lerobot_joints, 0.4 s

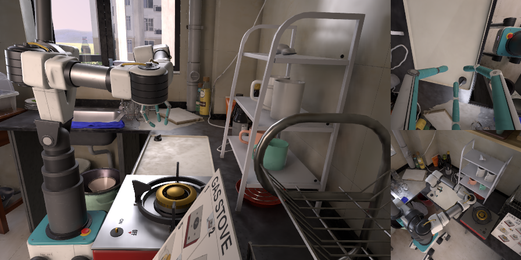R joints 91 21 -78 116 -102 94 118, 421 73 129, 18 13 -98, -89 43 -11, 47, tips 0 -31 200, 25 15 200, -26 15 200. Torso joints 261. Base. Camera 511 -1002 465, 6 94 -32, 100 -6 3
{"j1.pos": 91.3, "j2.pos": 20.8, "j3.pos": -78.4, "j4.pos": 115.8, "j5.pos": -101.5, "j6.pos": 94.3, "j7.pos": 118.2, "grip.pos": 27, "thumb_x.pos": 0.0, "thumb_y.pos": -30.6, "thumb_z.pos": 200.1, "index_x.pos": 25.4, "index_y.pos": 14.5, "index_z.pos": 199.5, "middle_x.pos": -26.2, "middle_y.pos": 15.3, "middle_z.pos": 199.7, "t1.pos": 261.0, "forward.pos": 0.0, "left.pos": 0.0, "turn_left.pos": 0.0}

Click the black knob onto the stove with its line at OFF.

{"j1.pos": 88.2, "j2.pos": 3.2, "j3.pos": -82.7, "j4.pos": 95.8, "j5.pos": -99.6, "j6.pos": 96.3, "j7.pos": 122.8, "grip.pos": 18, "thumb_x.pos": 0.0, "thumb_y.pos": -22.7, "thumb_z.pos": 199.8, "index_x.pos": 19.3, "index_y.pos": 11.3, "index_z.pos": 199.3, "middle_x.pos": -20.3, "middle_y.pos": 11.5, "middle_z.pos": 199.5, "t1.pos": 260.9, "forward.pos": 0.0, "left.pos": -0.1, "turn_left.pos": 0.0}
